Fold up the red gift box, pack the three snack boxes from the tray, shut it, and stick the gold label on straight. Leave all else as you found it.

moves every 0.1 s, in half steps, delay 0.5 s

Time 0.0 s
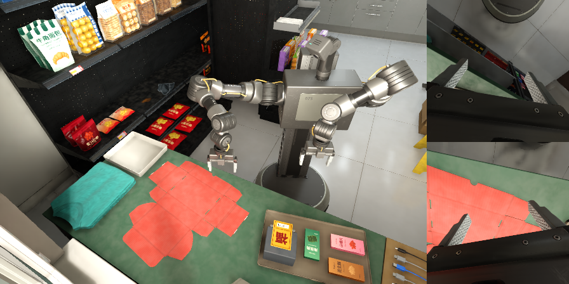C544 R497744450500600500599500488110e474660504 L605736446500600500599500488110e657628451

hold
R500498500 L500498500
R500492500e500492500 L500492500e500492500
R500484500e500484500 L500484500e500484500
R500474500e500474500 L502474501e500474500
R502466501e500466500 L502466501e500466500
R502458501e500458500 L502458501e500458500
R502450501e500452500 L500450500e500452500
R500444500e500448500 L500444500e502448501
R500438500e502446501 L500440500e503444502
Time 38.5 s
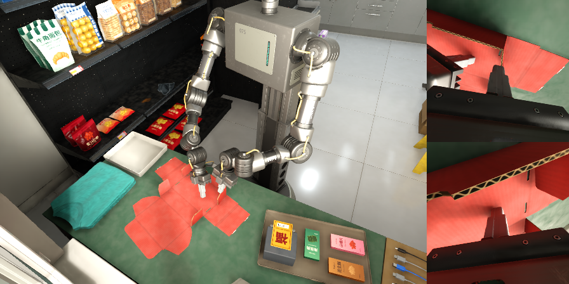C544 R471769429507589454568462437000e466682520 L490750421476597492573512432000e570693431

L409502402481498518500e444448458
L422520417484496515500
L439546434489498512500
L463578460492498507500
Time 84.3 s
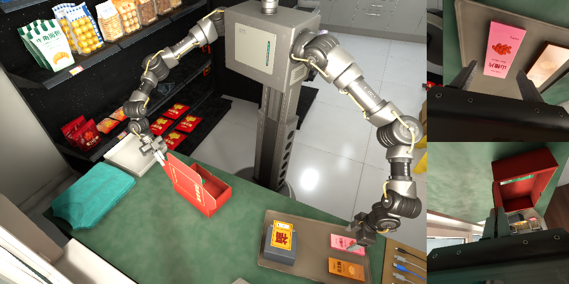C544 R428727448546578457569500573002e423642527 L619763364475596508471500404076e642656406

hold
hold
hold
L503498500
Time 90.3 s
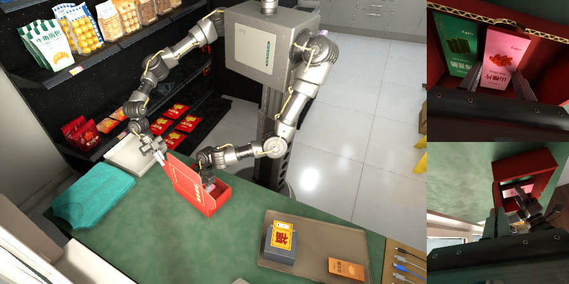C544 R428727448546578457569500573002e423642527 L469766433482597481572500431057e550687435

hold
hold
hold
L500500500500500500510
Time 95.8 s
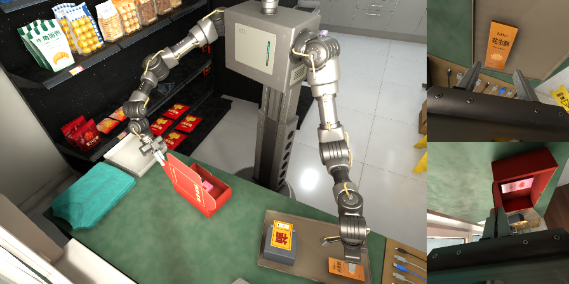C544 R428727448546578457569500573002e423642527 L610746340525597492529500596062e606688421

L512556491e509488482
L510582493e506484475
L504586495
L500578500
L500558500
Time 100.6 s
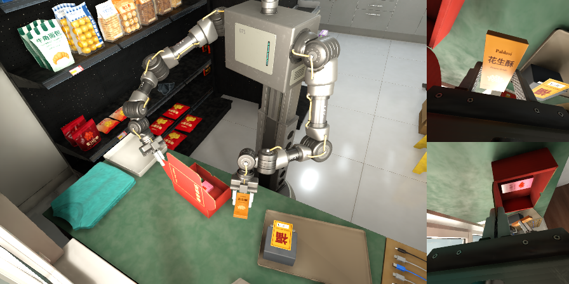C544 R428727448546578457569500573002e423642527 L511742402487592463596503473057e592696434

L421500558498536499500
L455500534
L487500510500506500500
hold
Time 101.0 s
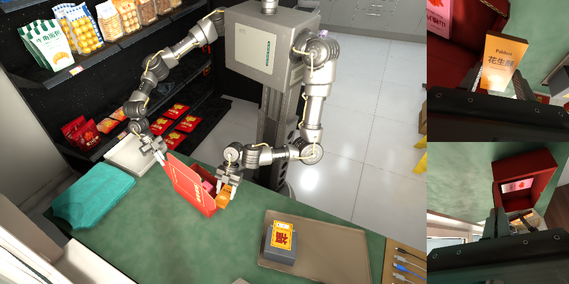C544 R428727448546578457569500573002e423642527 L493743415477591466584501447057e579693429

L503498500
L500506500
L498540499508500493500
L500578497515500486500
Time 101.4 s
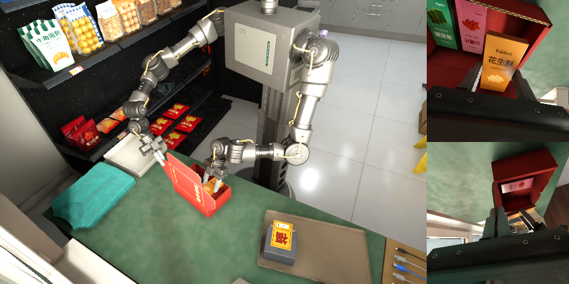C544 R428727448546578457568500573002e423642527 L480743424471591469572500431057e570691428

L500600497519500482500
L500596497516500485500
L501580498510502490500
L501562498
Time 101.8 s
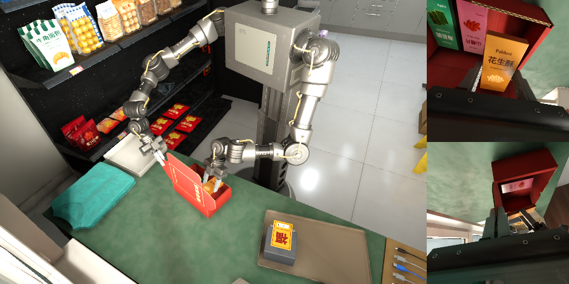C544 R428727448546578457569500573002e423642527 L481744424471591470572500431057e570691428

L500534500503500500500
hold
hold
hold
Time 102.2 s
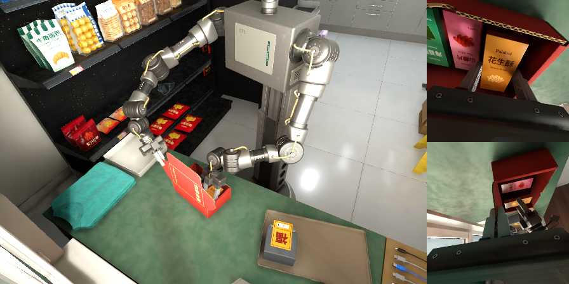C544 R428727448546578457569500573002e423642527 L480761423481596480572500431057e563690430

hold
L500500500500500500510
L500500500500500500505
hold
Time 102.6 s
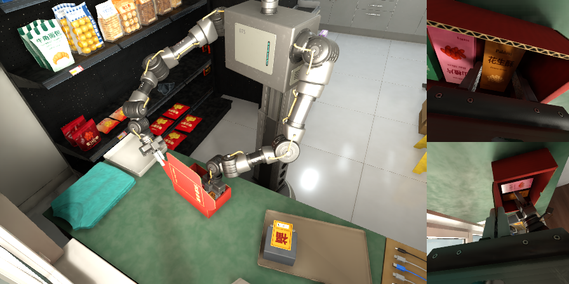C544 R428727448546578457569500573002e423642527 L481767423482597482572500431057e562690430

hold
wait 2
L502492501
L501454506495500504500
L501412508491500508500e530508497
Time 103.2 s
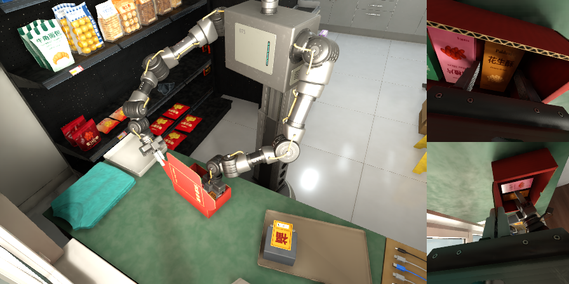C544 R428727448546578457569500573002e423642527 L481767423482597482572500431062e562690430

L498386506484502515500
L497384500480506520500
L502402497482514521500
L510420493486524522500
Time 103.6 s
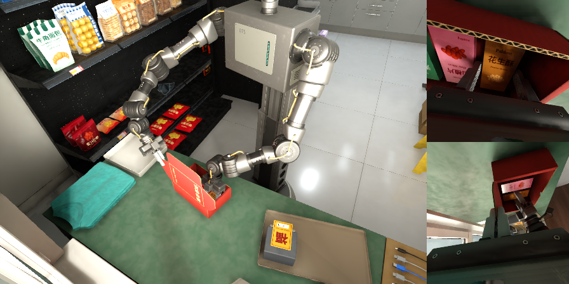C544 R428727448546578457569500573002e423642527 L481765424481596481572500431062e563690430

L517438490490532520500
L518446489491536518500e558476439
L520450490492538517500e558468436
L520448490492538517500e559464434
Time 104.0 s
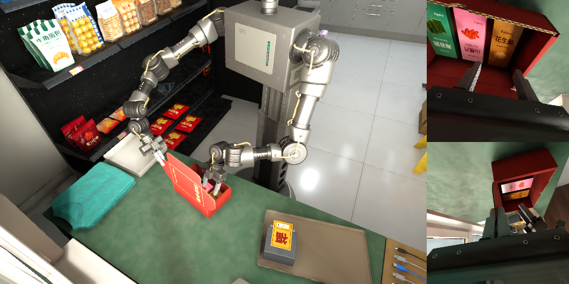C544 R428727448546578457569500573002e423642527 L481743424467590471568501427062e571691427

L520448490494540518500
L521448488493540520500
L520448490492540517500
L517444490494538515500
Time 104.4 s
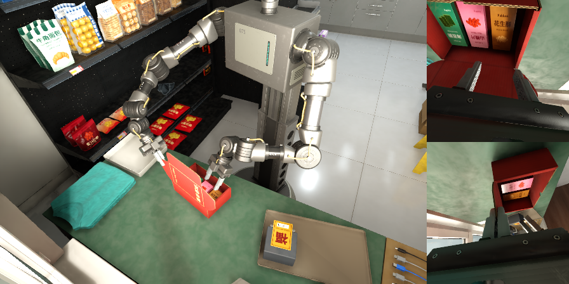C544 R428727448546578457569500573002e423642527 L484733423453584475552503414062e581687417

L511438488492538511500
L506434485492540507500
L500428483490542503500
L493422480491542498500
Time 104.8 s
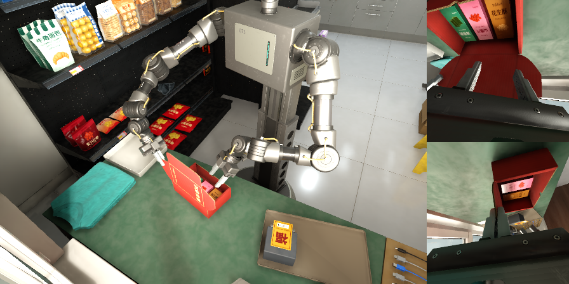C544 R428727448546578457569500573002e423642527 L488724421438577485528504404062e593680406

L488420479491542496500
L485422476490540493500
R502500501499500502500 L481432476490540493500
R505502504498500503500 L474442475488540493500
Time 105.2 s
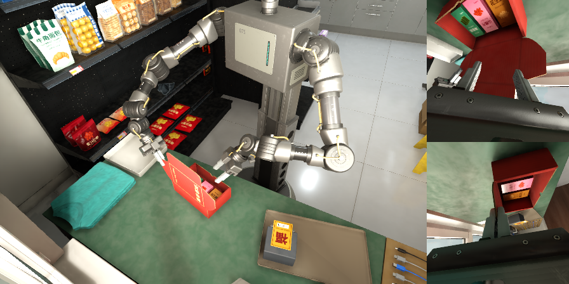C544 R428727448546578457569500573002e423642527 L489712418432573498502499400062e596670397

R507502508492500507500 L464458475486540495500
R509502512489500512500 L455470474484540495500
R510504513486500512500 L449482472484540495500
R510504513486502512500 L444486471484540495500e426454489
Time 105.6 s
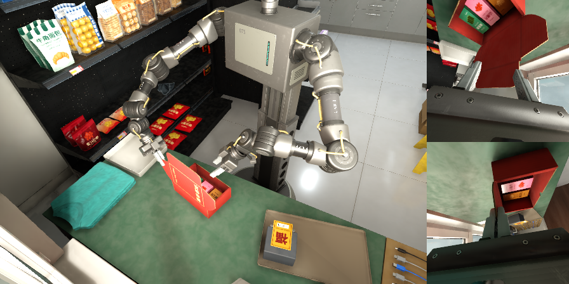C544 R428727448545578456569501573002e423642528 L487697414435575511476493403062e588658387

R510504513486502512500 L444490471484538495500e427440488
R509504512486502512500 L447490470484536495500e430438490
R507502508 L466492479488524496500
R503502502495500504500 L484496491
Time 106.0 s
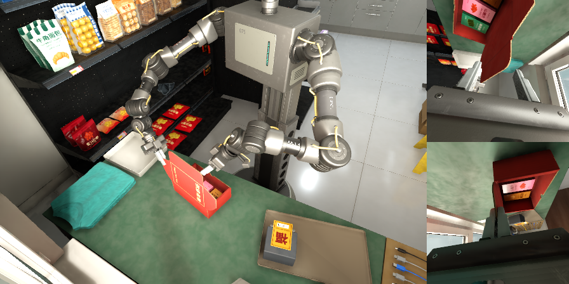C544 R430727449540578451568510572002e421644536 L479691409442579519451485414062e577649383

hold
hold
hold
hold
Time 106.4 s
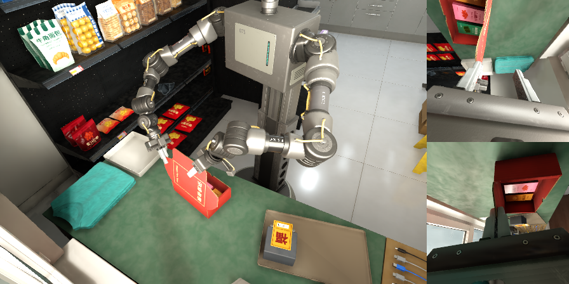C544 R431727451534576445568520570002e419647545 L470689404449583524433480429062e564640382

hold
R498502499
hold
hold
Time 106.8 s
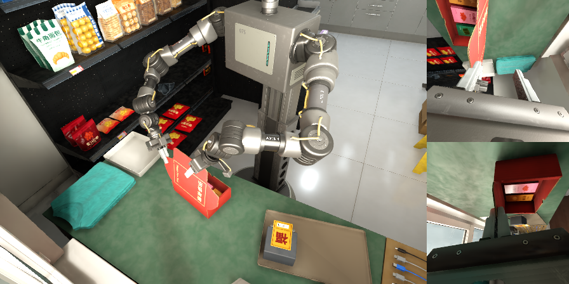C544 R432727451534576445568520570002e419647545 L470689404450583524432479429062e564639382

L482536511
L468566526
L482568547
L511540556
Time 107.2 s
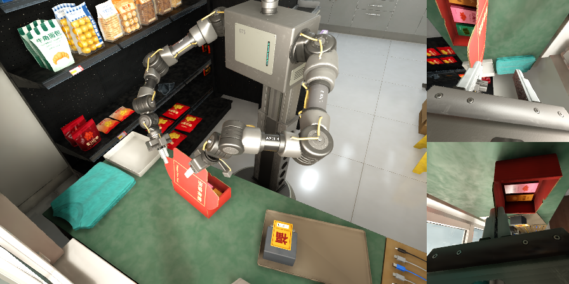C544 R432727451534576445568520570002e419647545 L469689404450583524432479429062e564639382

L536530562
L543538560
L536562549502502501500
R500500497 L522580531
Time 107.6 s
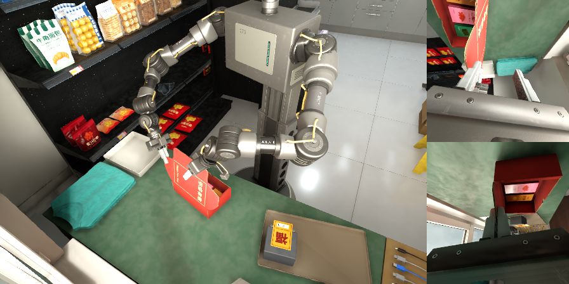C544 R432727451534576445568520570002e419647545 L466698408450583524432480429062e560644385

L506590509
L494582495
L492554491
L495530496
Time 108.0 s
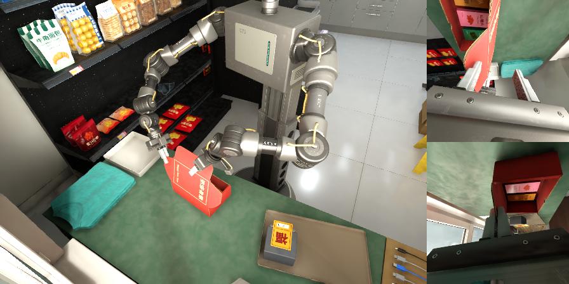C544 R431727451534575444567523570003e419648546 L472703418449583524432479429062e566651386

hold
L500504497
hold
L498508496500500500463
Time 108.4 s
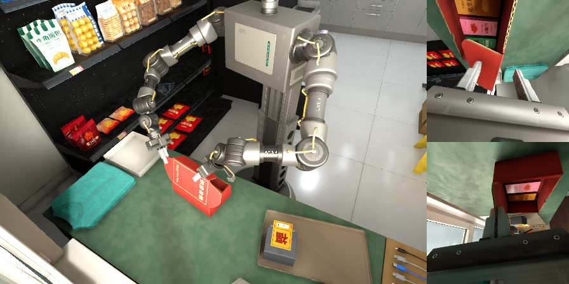C544 R431727451534576444568522570003e419647546 L473717419450583525432480430062e568658390

L496516495
L495526494
L493528492
L493524492
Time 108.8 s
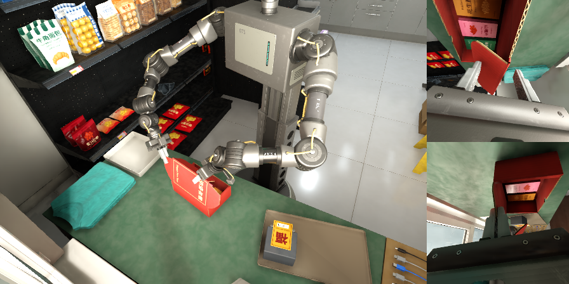C544 R431727451534576445568521570002e419647545 L473718419450583525432479430063e568658390

hold
L500512497
hold
hold
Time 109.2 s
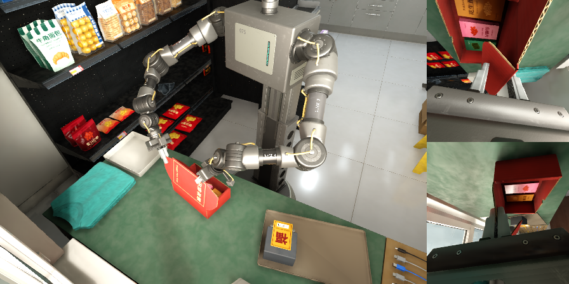C544 R431727451533576445568521570002e419647545 L472721418449583525432480430027e567659391

L501506498498500499519
hold
hold
hold
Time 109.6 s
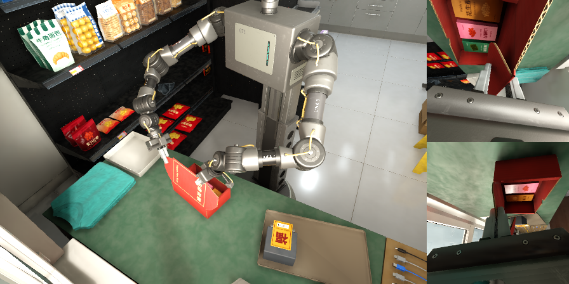C544 R431727451534576445568521570002e419647545 L471723418449583525432479430027e567660392

hold
hold
L500496497
L501462498
L504428498
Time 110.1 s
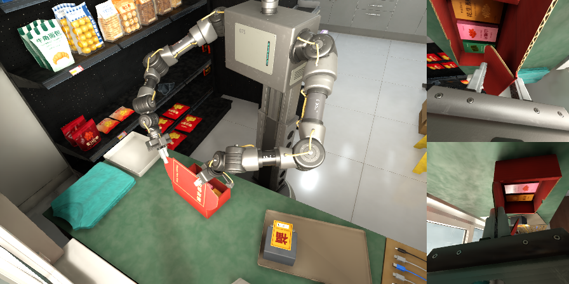C544 R431727451534576445568521570002e419647545 L472723418450583524432479430046e567660392

L518416486
L537434470
L557462448
L568488433502500501500e574472471
L567514428506502505500
